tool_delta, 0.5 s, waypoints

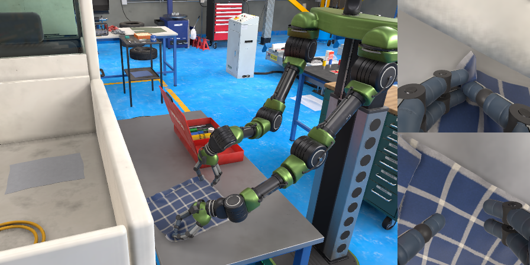R 54 823 1223, 0 100 0, 89 0 -45, 40, tips 0 -28 145, 12 29 146, -12 29 146. L -61 859 932, -75 60 -28, -53 -30 79, 0, tips 0 7 145, 12 -4 147, -12 -3 146. Base. Camera 1703, 1 44 90, 100 -2 0

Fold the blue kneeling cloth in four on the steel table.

R494527499500500529504t500497500i500501500m500501500 L500500500t500474484i500521488m500520489 B500500500
